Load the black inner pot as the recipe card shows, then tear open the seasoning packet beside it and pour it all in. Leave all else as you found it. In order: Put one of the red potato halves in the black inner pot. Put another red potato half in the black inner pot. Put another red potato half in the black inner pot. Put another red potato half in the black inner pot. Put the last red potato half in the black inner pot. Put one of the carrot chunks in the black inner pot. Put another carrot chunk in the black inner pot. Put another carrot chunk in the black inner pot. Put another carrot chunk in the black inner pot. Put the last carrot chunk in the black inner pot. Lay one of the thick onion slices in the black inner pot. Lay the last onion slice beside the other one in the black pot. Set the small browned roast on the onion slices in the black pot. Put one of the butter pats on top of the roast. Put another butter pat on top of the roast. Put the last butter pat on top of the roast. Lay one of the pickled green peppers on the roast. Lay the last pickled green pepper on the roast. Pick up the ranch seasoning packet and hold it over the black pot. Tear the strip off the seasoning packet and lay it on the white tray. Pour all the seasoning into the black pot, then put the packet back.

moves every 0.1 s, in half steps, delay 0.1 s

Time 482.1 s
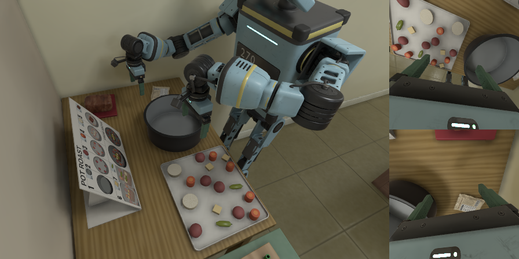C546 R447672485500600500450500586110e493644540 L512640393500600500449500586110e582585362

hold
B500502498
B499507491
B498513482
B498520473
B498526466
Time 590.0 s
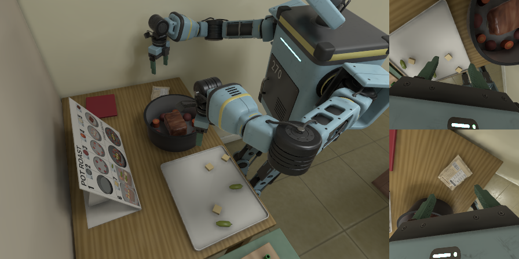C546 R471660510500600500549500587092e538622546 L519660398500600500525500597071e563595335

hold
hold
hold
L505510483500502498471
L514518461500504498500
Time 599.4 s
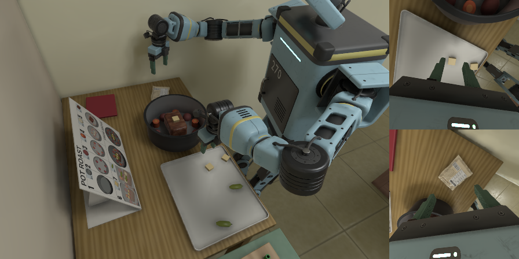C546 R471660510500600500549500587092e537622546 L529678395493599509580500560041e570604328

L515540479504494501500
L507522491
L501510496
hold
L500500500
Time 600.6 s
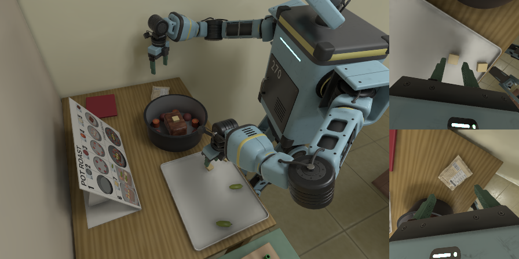C546 R471660510500600500549500587092e537622546 L533691391491599511578500562038e576611324

L500534502500500500497
L500518500
L502506500500500500497
hold
L500500500500500500497
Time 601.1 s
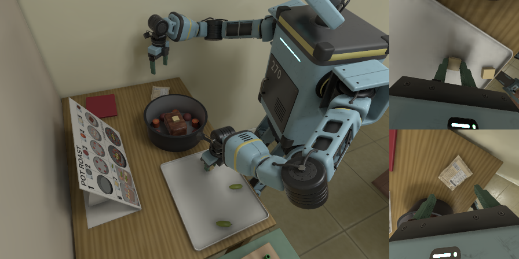C546 R471660510500600500549500587092e537622546 L533699391492599511578500562029e575614325

hold
hold
L500480500
L498456500
L496428503500502500500
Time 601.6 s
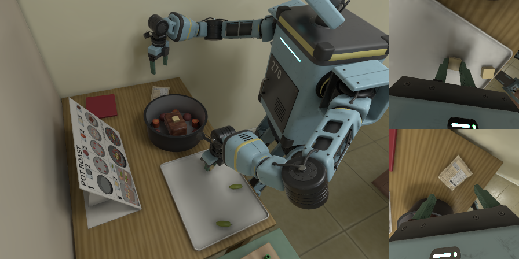C546 R471660510500600500549500587092e537622546 L533698391492599511578500562027e575614325

L493408509500506500500
L478398530500510500500
L464400552500512500500e457452533
L447422575500512500500e434460557
L437446589500512500500e425474577
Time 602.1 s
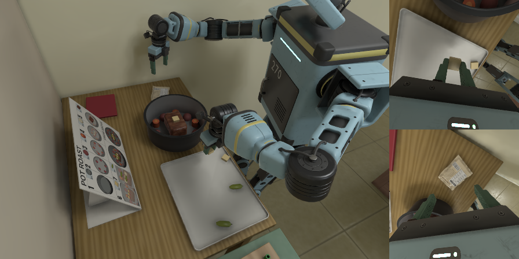C546 R472660510500600500549500587092e537622546 L530676395492599511581500558027e572603327

L431472598500512498500
L427484603500510500500
L430496604500510500500
L428500605500512502500
L428504605500512502500e454506619
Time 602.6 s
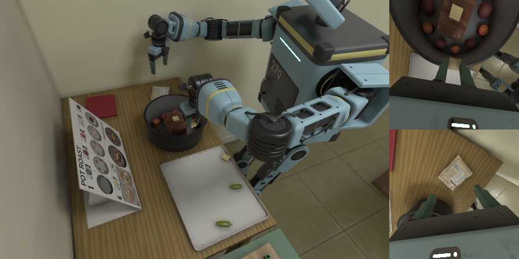C546 R471660510500600500549500587092e537622546 L512666420494599512587499549027e552601351

L429510601500510502500e463508623
L434524592500508502500e475520620
L446542578500508500500e487534609
L467552546500506502500e497534571
L484554517
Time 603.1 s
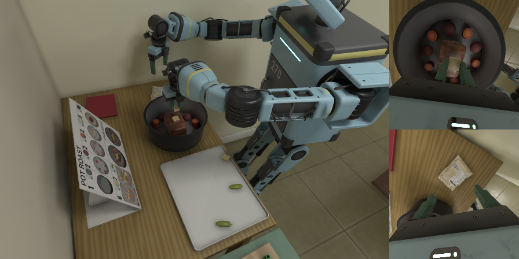C546 R471661510500600500549500587092e537622546 L492670448496599512592499540027e544606383

L494550499
L500540498
L500522500
hold
hold
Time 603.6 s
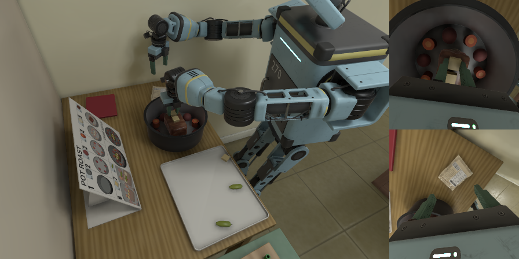C546 R471660510500600500549500587092e537622546 L490681451495599513592500539027e544612388

hold
hold
hold
L500500500500500500514
hold
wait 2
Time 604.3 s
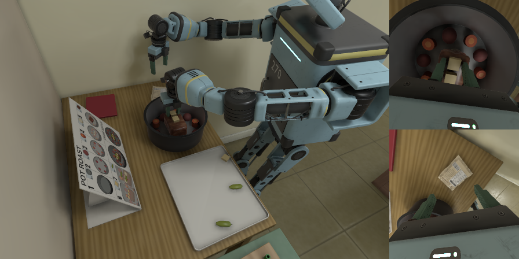C546 R471660510500600500549500587092e538622546 L490681451494599513592500539038e544612388

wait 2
L500482500
L502462498500502498493
L512438488494512499500
L528430475488524498500
L556446455484532499500e499450445
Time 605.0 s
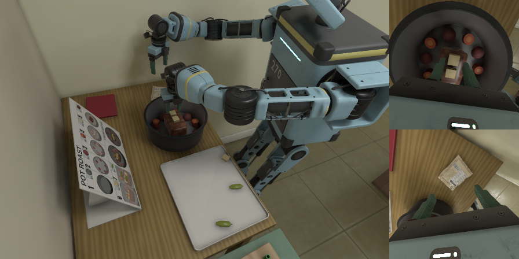C546 R471660510500600500549500587092e537622546 L492673450495599511594500535041e544608386

L583472434482538499500e506458422
L597490422480538499500e513468415
L599496421480538499500e518474422
L599502423480538499500e519478430
L597506424480538499500e520480436
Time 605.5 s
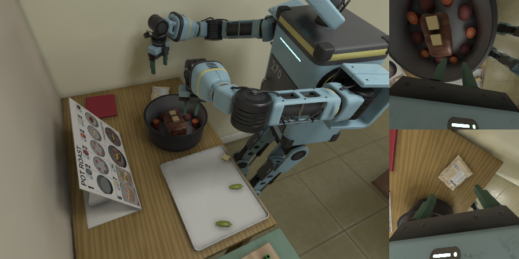C546 R471660510500600500549500587092e537621546 L512665433496600495600504503034e546597367

L595514424478540500500e521484444
L593520424478540502500e522490450
L590536427478542502500e520498460
L584550432478542503500e514510471
L568560445481540505500
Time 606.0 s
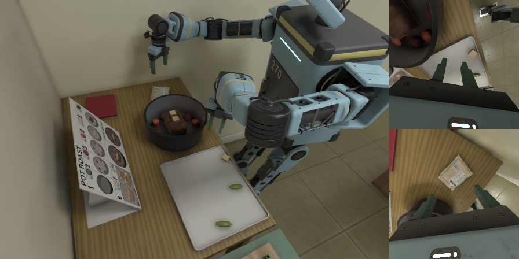C546 R472660510500600500549500587092e538621546 L538670413489597479594503465034e552594352

L552562457483534505500
L534552472488524504500
L520536487492516503500
L509520494
L502508498
